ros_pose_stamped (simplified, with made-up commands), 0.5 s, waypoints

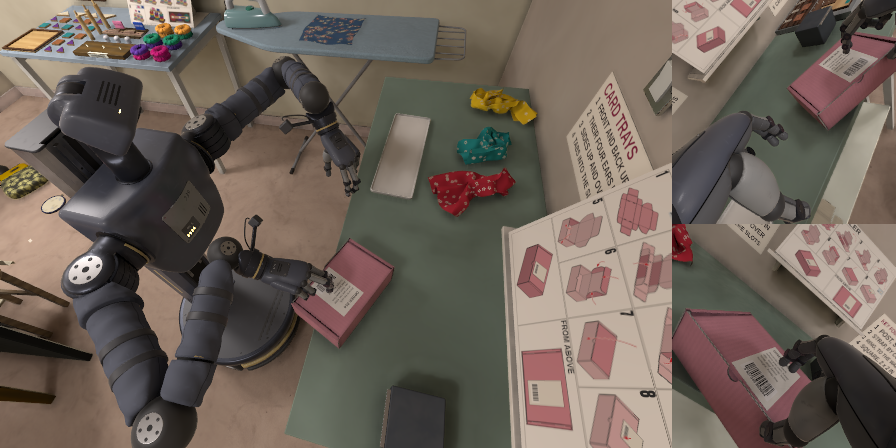R 472 -81 897, 39 3 -92, 92 7 39, 69, tips 15 5 124, 24 89 126, 6 89 125, -10 40 66, -21 39 60. L 465 201 965, 0 -8 -100, -82 57 -4, 78, tips 15 0 125, 23 -93 126, 6 -93 125, -10 -40 66, -21 -39 60. Base. Camera 643 -344 1605, -19 53 -83, 96 26 -6
right_pose: {position: {x: 0.4718, y: -0.0805, z: 0.8972}, orientation: {x: 0.666, y: 0.719, z: 0.145, w: 0.134}}
right_gripper: {position: 0.0694}
right_thumb: {thumb_x: 0.0149, thumb_y: 0.0048, thumb_z: 0.1239}
right_index: {index_x: 0.0237, index_y: 0.0892, index_z: 0.1255}
right_middle: {middle_x: 0.0061, middle_y: 0.0891, middle_z: 0.1250}
right_ring: {ring_x: -0.0102, ring_y: 0.0402, ring_z: 0.0662}
right_little: {little_x: -0.0212, little_y: 0.0394, little_z: 0.0595}
left_pose: {position: {x: 0.4648, y: 0.2007, z: 0.9654}, orientation: {x: 0.462, y: -0.886, z: 0.034, w: 0.019}}
left_gripper: {position: 0.0782}
left_thumb: {thumb_x: 0.0149, thumb_y: -0.0002, thumb_z: 0.1246}
left_index: {index_x: 0.0235, index_y: -0.0934, index_z: 0.1259}
left_middle: {middle_x: 0.0063, middle_y: -0.0935, middle_z: 0.1255}
left_ring: {ring_x: -0.0099, ring_y: -0.0401, ring_z: 0.0663}
left_little: {little_x: -0.0213, little_y: -0.0389, little_z: 0.0598}
base: {forward: 0.0000, left: 0.0000, turn_left: 0.000}

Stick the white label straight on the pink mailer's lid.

right_pose: {position: {x: 0.4885, y: -0.0862, z: 0.8793}, orientation: {x: 0.667, y: 0.719, z: 0.145, w: 0.134}}
right_gripper: {position: 0.0802}
right_thumb: {thumb_x: 0.0149, thumb_y: -0.0003, thumb_z: 0.1249}
right_index: {index_x: 0.0237, index_y: 0.0943, index_z: 0.1256}
right_middle: {middle_x: 0.0061, middle_y: 0.0946, middle_z: 0.1250}
right_ring: {ring_x: -0.0103, ring_y: 0.0401, ring_z: 0.0662}
right_little: {little_x: -0.0209, little_y: 0.0395, little_z: 0.0596}
left_pose: {position: {x: 0.4631, y: 0.2040, z: 0.9661}, orientation: {x: 0.463, y: -0.885, z: 0.034, w: 0.020}}
left_gripper: {position: 0.0794}
left_thumb: {thumb_x: 0.0150, thumb_y: 0.0004, thumb_z: 0.1246}
left_index: {index_x: 0.0235, index_y: -0.0940, index_z: 0.1259}
left_middle: {middle_x: 0.0063, middle_y: -0.0942, middle_z: 0.1255}
left_ring: {ring_x: -0.0099, ring_y: -0.0402, ring_z: 0.0663}
left_little: {little_x: -0.0209, little_y: -0.0389, little_z: 0.0602}
base: {forward: 0.0001, left: 0.0000, turn_left: 0.000}
